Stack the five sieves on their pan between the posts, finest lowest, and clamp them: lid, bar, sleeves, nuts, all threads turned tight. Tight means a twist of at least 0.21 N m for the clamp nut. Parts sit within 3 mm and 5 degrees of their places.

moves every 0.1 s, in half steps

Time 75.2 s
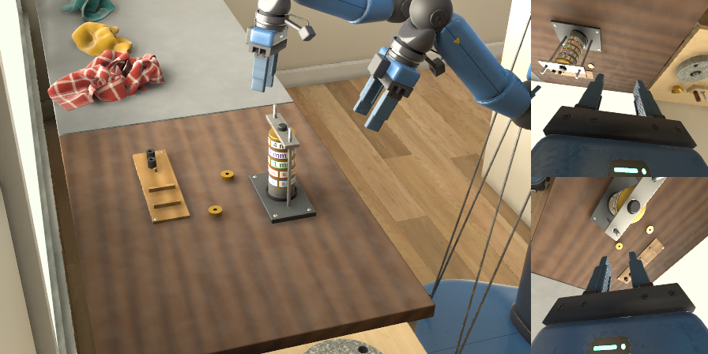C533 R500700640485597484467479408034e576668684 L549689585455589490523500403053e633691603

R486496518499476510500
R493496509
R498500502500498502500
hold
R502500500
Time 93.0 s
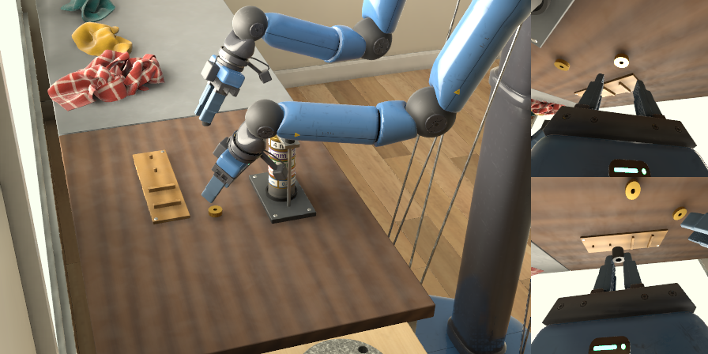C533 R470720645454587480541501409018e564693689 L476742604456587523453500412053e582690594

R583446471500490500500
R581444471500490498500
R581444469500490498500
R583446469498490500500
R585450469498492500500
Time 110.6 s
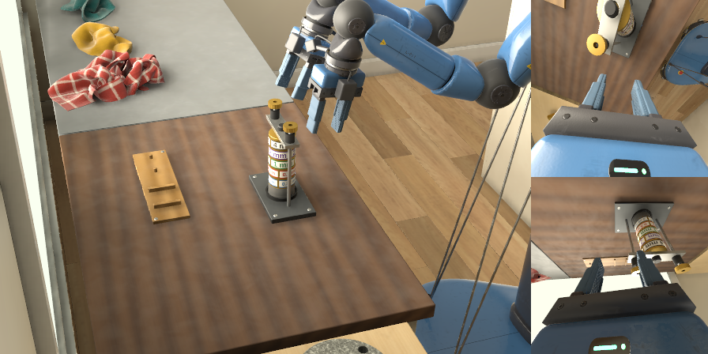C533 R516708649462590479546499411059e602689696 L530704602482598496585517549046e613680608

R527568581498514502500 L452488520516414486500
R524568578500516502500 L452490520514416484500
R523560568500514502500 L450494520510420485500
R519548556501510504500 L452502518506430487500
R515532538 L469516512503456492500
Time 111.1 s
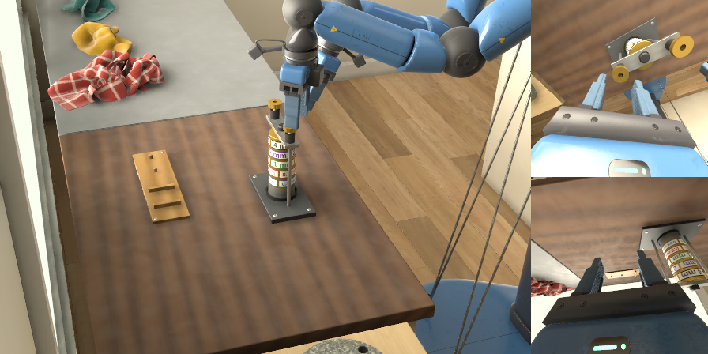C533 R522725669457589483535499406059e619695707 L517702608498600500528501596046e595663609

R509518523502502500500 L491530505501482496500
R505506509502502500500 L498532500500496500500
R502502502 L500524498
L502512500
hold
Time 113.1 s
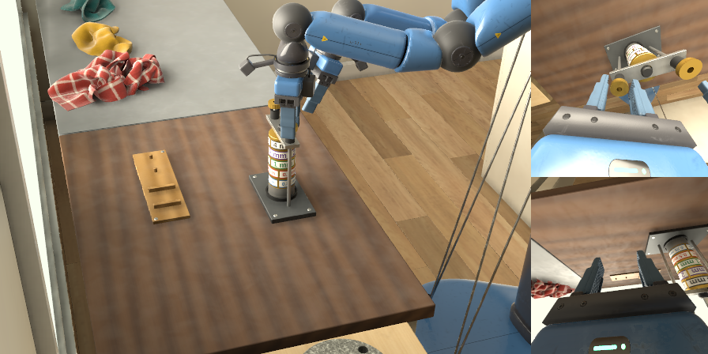C533 R524727672457589485534500406059e621696709 L515709608500600500521500598038e594662610

L500500500500500500462
L500500500500502500500
L500500500500526500500
L500500500500570500500
L500500500500600500500
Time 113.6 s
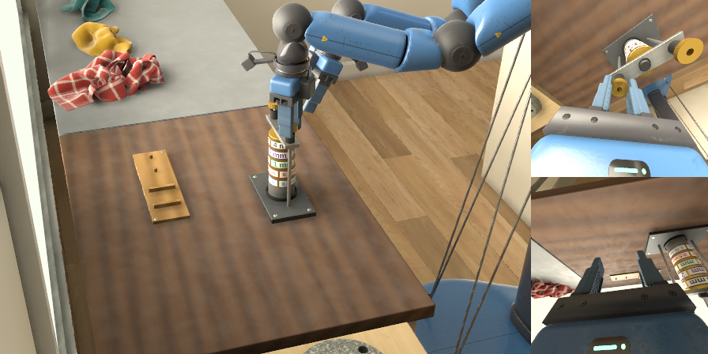C533 R524727672457589485534500406059e621696709 L515709608500600500553500585029e594662610

L500500500500608500500
L500500500500608500500
L500500500500608500500
L500500500500610500500
L500500500500610500500
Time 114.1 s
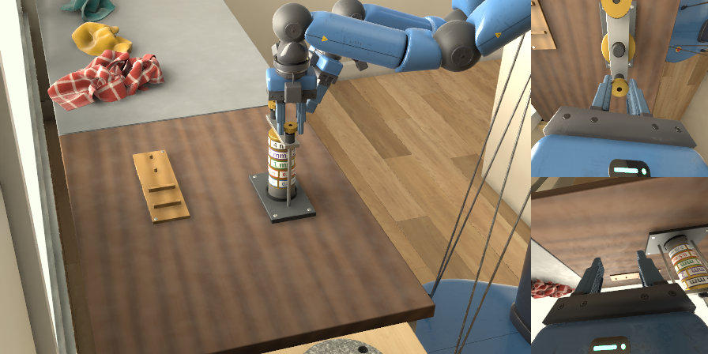C533 R524727672457589485534500406059e621696709 L515709608500600500600500497029e594662610

L500500500500610500500
L500500500500610500500
L500500500500608500500
L500500500500608500500
L498500500500610500500
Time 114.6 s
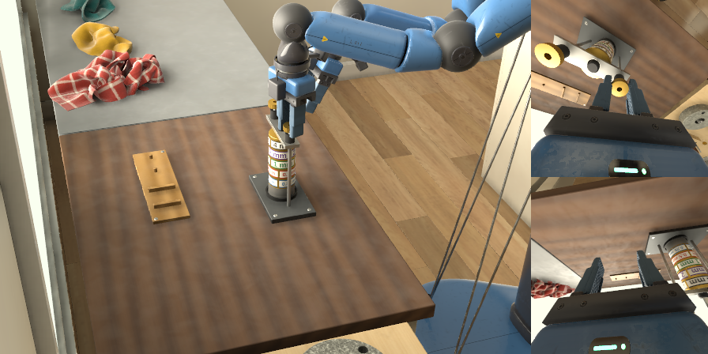C533 R524727672457589485534500406059e621696709 L515709608500600500548500413029e594662610

L498500500500610500500
L498500500500610502500
L498500500500608500500
L498500500500610500500
L498500500500610500500
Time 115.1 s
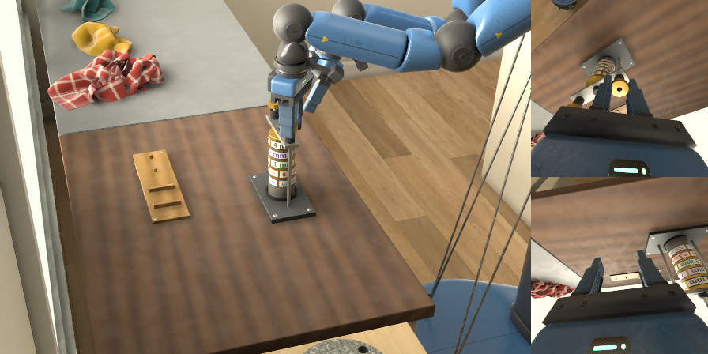C533 R524727672457589485534500406059e621696709 L515709608500600500449500414029e594662610

L498500500500610500500
L498500500500608500500
L498500502500608500500
L498500502500610500500
L500500502500610500500
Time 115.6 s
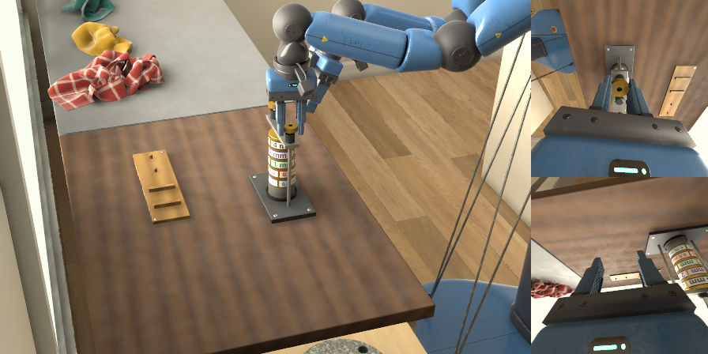C533 R524727672457589485534500406059e621696709 L515709608500600500400500501029e594662610

L500500502500608500500
L500500502500608500500
L500500502500610500500
L500500502500610500500
L500500502500610500500
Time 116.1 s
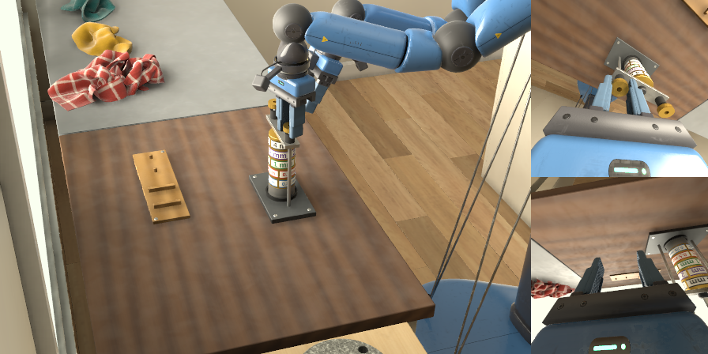C533 R524727672457589485534500406059e621696709 L515709608500600500450500586029e594662610

L500500502500584500500
L500500502500540500500
hold
hold
L500500500500498500510
L500500502500488500500
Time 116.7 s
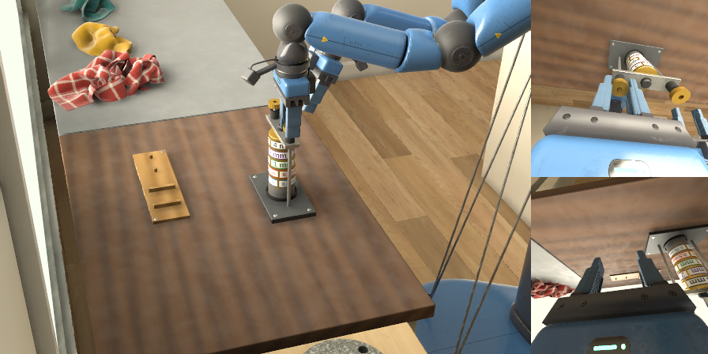C533 R524727672457589485534500406059e621696709 L515709608500600500475500597029e594662610

L500500502500450500500
L500500502500412500500
L500500502500394500500
L500500502500392500500
L500498500500392500500
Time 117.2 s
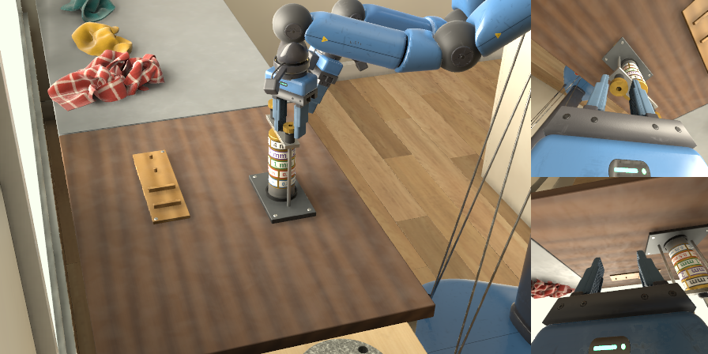C533 R524727672457589485534500406059e621696709 L515709609500600500415500553039e594662610

L500498500500392500500
L502498498500392500500
L502500498500392500500
L500500500500390500500
L500500500500390500500
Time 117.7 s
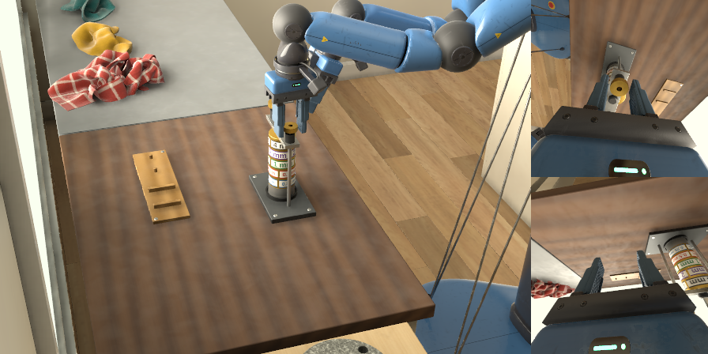C533 R524727672457589485534500406059e621696709 L515709608500600500411500454039e594662610

L500498500500392500500
L500498500500392500500
L500498500500392500500
L502500500500392500500
L502500500500392500500
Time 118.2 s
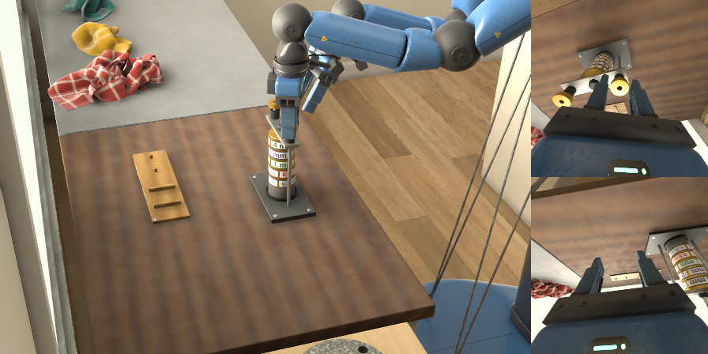C533 R524727672457589485534500406059e621696709 L515709608500600500484500401039e594662610

L500500500500392500500
L500498500500392502500
L500498502500390502500
L502500502502390500500
L500500500502392500500
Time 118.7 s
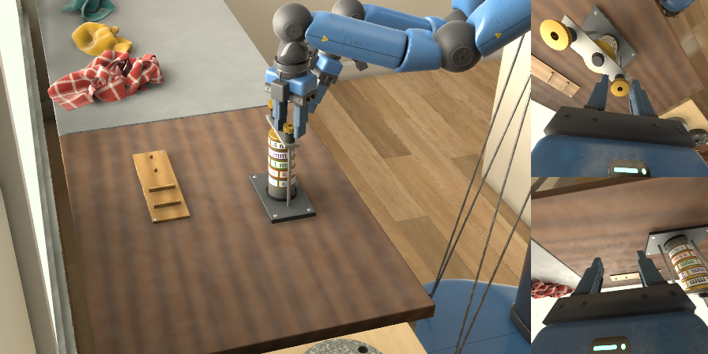C533 R524727672457589485534500406059e621696709 L515709608500600500577500436039e594662610

L500500498500392500500
L500498500500392500500
L500498502500392500500
L500498500500392500500
L502500500500392500500
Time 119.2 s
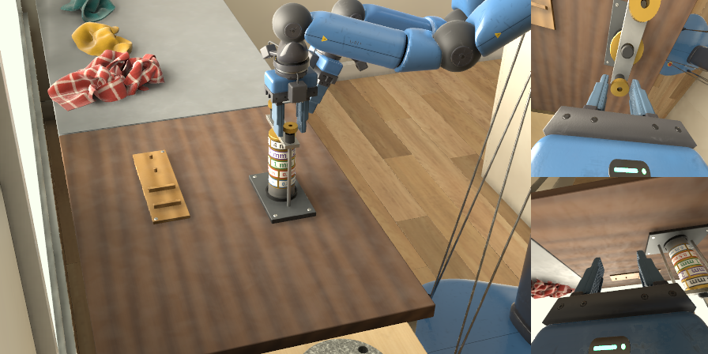C533 R524727672457589485534500406059e621696709 L515709608500600500590500543039e594662610

L502500500500392500500
L500500500500392500500
L500498500500398500461
L500498500500434500500
L500500500500482500500
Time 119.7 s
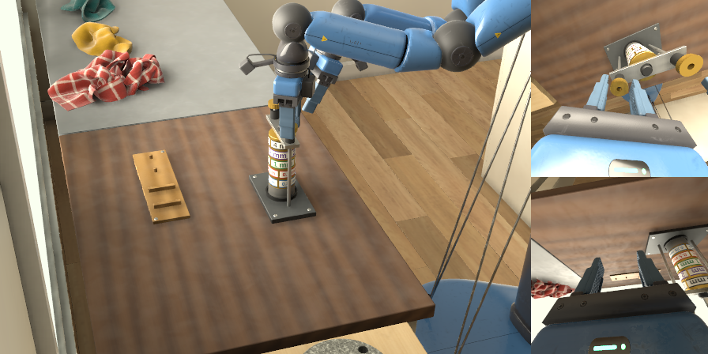C533 R524727672457589485534500406059e621696709 L515709608500600500526500597039e594662610

L500500500500540500500
L500500500500586500500
L500498500500606500500
L500498500500610502500
L500498500500610500500
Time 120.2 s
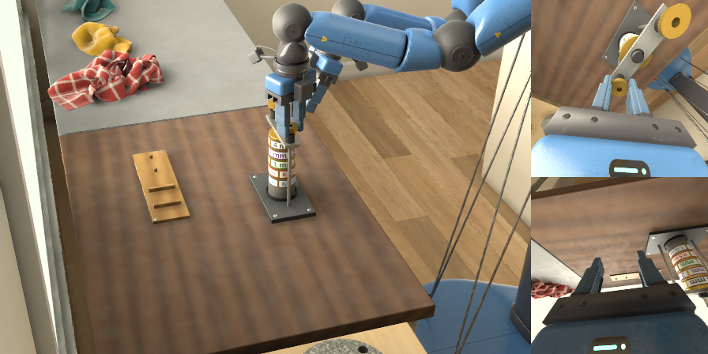C533 R524727672457589485534500406059e621696709 L515709608500600500576500565028e594662610

L500498500500610500500
L500498500500610500500
L500498500500610500500
L500498498500608500500
L500498498500608500500
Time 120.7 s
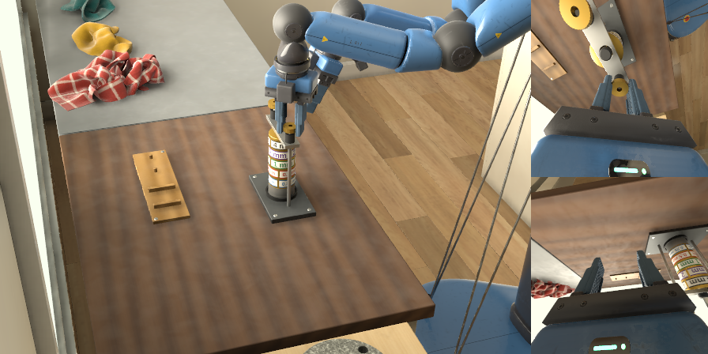C533 R524727672457589485534500406059e621696709 L515709608500600500594500467028e594662610

L498498498500610500500
L498498500500610500500
L498498500500610500500
L498498500500610500500
L498498500500608500500
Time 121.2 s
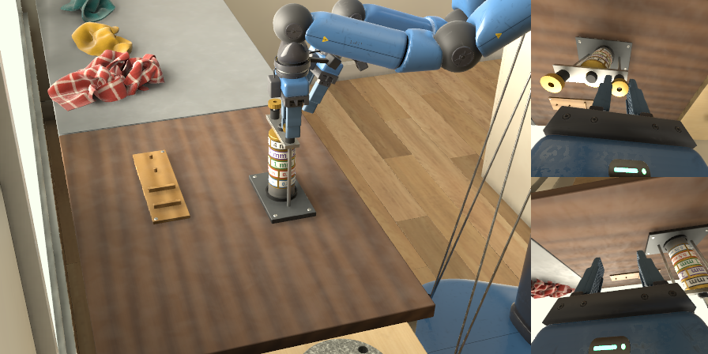C533 R524727672457589485534500406059e621696709 L515709608500600500519500402028e594662610

L498498500500608500500
L498498500500610500500
L498498500500610500500
L498498502500610500500
L498498502500610500500
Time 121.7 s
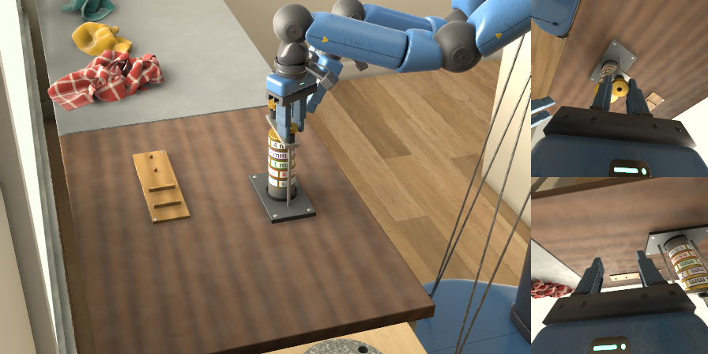C533 R524727672457589485534500406059e621696709 L515709608500600500419500441028e594662610

L498498502500610500500
L498498502500610500500
L498498502500610500500
L498498502500610500500
L500498502500608500500
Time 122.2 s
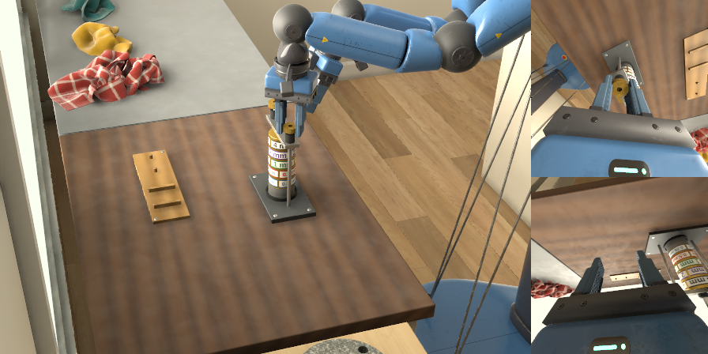C533 R524727672457589485534500406059e621696709 L515709608500600500409500541028e594662610

L500498502500608500500
L500498502500610500500
L500498502500602500500
L500498502500564500500
hold
